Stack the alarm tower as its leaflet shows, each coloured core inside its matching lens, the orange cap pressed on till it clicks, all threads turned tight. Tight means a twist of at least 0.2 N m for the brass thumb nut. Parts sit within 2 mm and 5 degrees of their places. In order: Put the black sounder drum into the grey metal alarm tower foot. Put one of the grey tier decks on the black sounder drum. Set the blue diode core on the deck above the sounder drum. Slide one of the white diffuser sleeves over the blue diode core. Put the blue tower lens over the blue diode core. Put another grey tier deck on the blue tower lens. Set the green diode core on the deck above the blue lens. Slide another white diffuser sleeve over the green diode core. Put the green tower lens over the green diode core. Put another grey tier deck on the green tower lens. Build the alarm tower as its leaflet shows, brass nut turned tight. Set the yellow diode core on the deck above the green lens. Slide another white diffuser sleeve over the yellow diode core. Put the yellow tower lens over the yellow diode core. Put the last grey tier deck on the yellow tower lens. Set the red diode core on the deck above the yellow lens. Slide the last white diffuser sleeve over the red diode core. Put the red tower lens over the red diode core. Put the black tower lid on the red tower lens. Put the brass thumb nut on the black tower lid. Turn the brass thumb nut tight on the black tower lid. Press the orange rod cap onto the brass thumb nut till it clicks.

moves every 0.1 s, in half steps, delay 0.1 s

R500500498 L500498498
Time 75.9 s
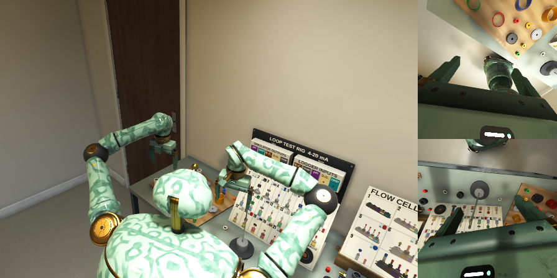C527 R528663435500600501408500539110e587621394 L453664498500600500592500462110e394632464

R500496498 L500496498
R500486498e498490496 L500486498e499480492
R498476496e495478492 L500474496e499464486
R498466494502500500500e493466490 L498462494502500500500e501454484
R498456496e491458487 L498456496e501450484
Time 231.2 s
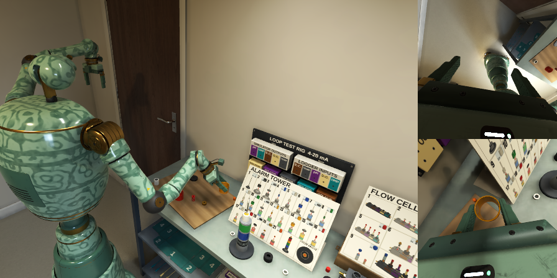C527 R530695501567574503504500400049e452672442 L337609618500600501592500460110e283572573

R521428424500482500500
R523428424500490500500
R523428422500498500500e506476464
R523428422498508500500e509482479
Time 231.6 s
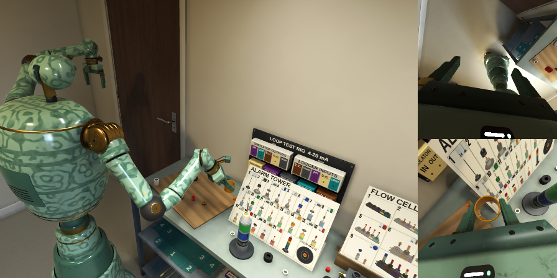C527 R535680485566574513519501402049e454665426 L336609618500600501592500460110e283572573

R523428420498516500500
R523428420498522500500
R523426418500528500500
R523428416500532500500
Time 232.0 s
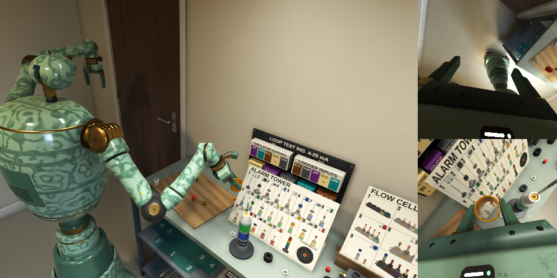C527 R539665469566574507510500401049e457661422 L336609618500600501592500460110e283572573

R525432416500534500500
R525448414498526500500e518482503
R526476410498516500500
R521502426
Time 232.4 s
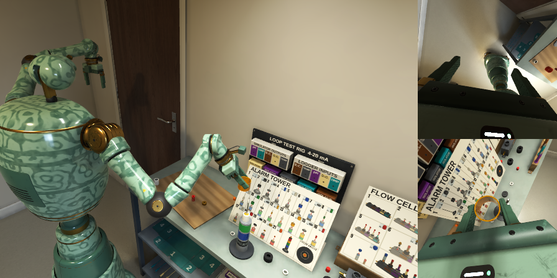C527 R544651451566575493489500401049e462656422 L336609618500600501592500460110e283572573

R513520457500504498500
R505522482
hold
hold
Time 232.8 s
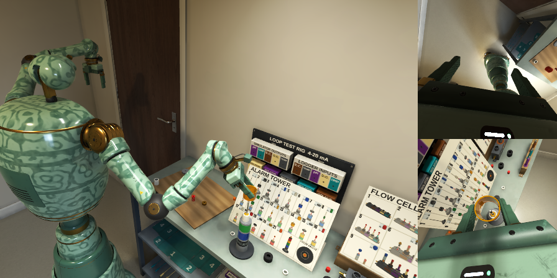C527 R548653441566574491486500401049e459657420 L337609618500600501592500460110e283572573

R498500500
hold
R500508500
R502518500
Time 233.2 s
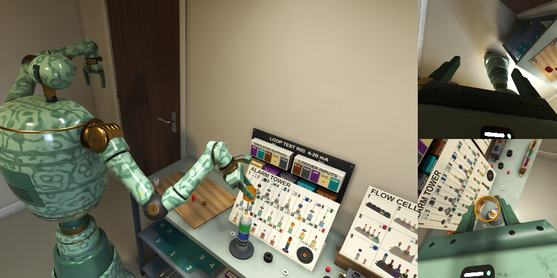C527 R547654441566574491486500401049e459657420 L337609618500600501592500460110e283572573

R502536500
R500554500
R500568500
R498572500
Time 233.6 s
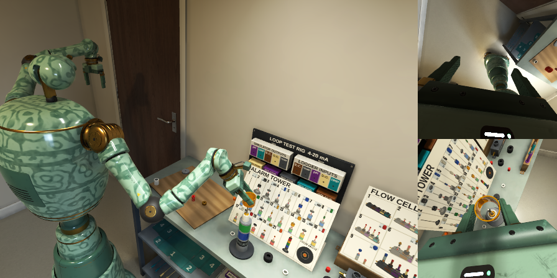C527 R548663441566574491486500401049e456659419 L337609618500600501592500460110e283572573

R498574500
R498572498e474522500
R498562498e478518503
R498544500
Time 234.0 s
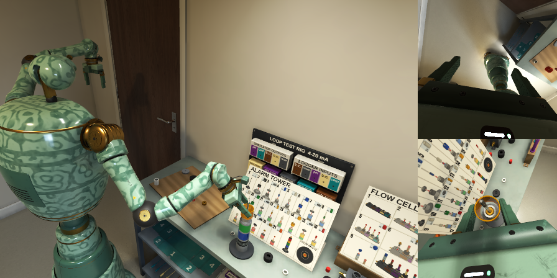C527 R548678441566574491486500401049e450664418 L336609618500600501592500460110e283572573

R500524500
R498512498
R498502500
hold
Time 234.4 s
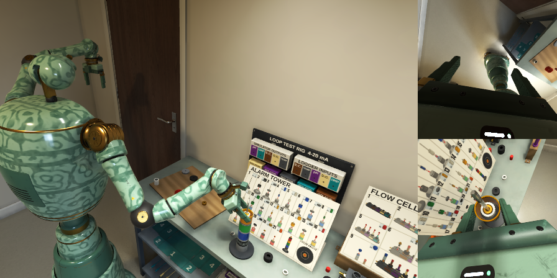C527 R548683441567574491486500401049e448665418 L336609618500600501592500460110e283572573

hold
hold
R500504498
R500506498
R500508498
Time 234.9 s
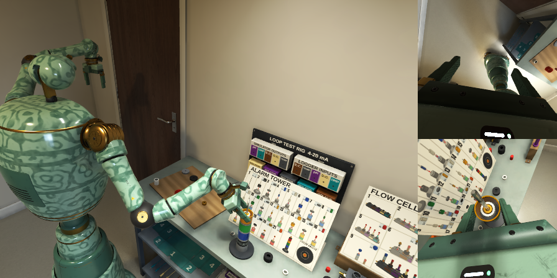C527 R548683441567574491486501401049e448665418 L336609618500600501592500460110e283572573

R500508498498500502515
hold
hold
hold
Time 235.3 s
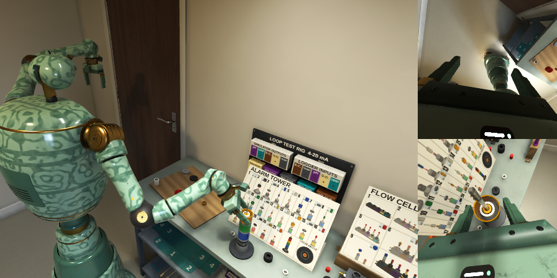C527 R548684441566574490486500401064e447665418 L337609618500600501592500460110e283572573

R496496500
R484492501
R468486504
R441478514
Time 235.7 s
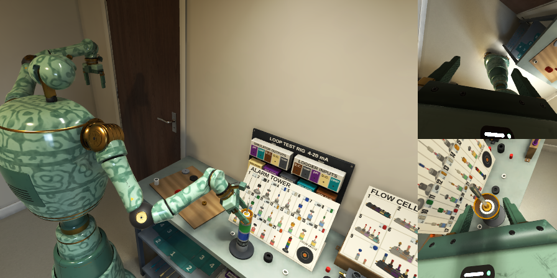C527 R546683441566574490486500401064e447666418 L337609618500600501592500460110e283572573

R420472527e456526501
R421476553500496500500e467528516
R435486580500494502500e486526531
R448494598500494502500e501524544
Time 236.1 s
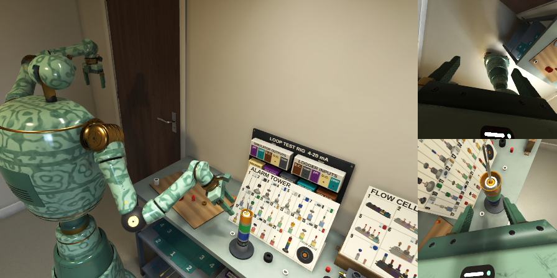C527 R530678449567574491488500401064e439670418 L336609618500600501592500460110e283572573

R453496605500494500500e505524552
R453496607502492500500e508522558
R455496605502492502500e506522564
R455498605500492502500e504520570
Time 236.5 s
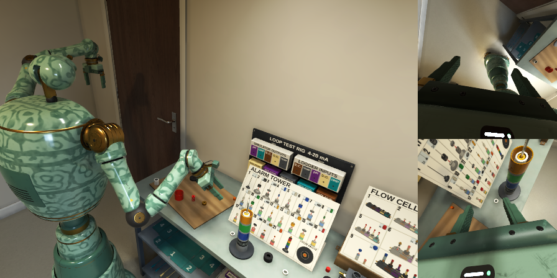C527 R520678470567574495492500400064e440675428 L337609618500600501592500460110e283572573

R455500605500492500500e501520574
R455504605500492500500e497518572
R453506605500492500500
R452510603500492500500
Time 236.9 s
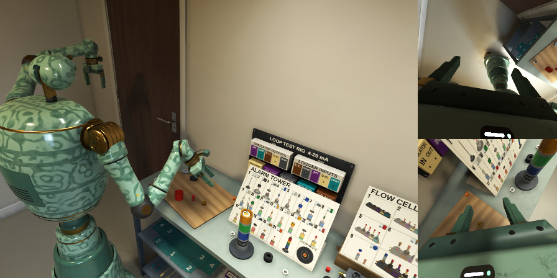C527 R511678492567574498497499400064e440679444 L337609618500600501592500460110e283572573

R454514601502492502500
R454518601502492502500
R454524601500492500500
R454528599500492500500
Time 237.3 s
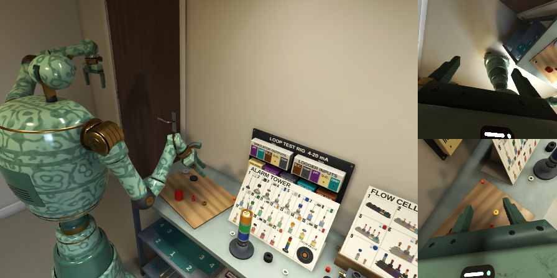C527 R501681514567574502503500400064e438681458 L337609618500600501592500460110e283572573

R456530597502494500500
R456534597502494500500
R456538597502492500500
R456542595502492502500
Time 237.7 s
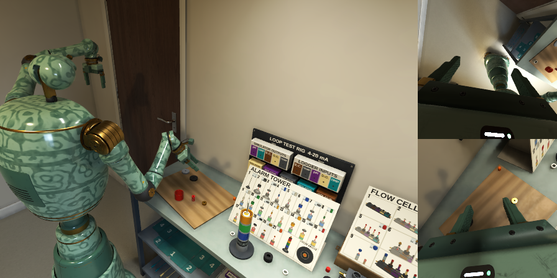C527 R492688535567574504507499400064e436681469 L336609618500600501592500460110e283572573

R458544593500492502500
R458546593500492500500
R458546593502492500500
R456546593502492502500
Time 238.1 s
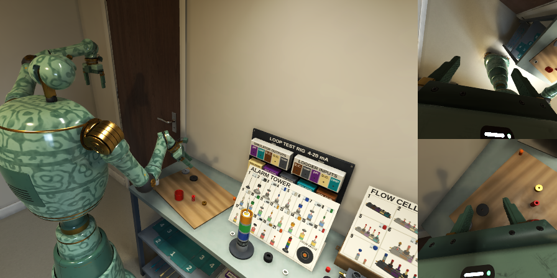C527 R483697555567574507512499401064e434678481 L336609618500600501592500460110e283572573

R458546593502492502500
R462550589
R469554578500494500500
R483550549
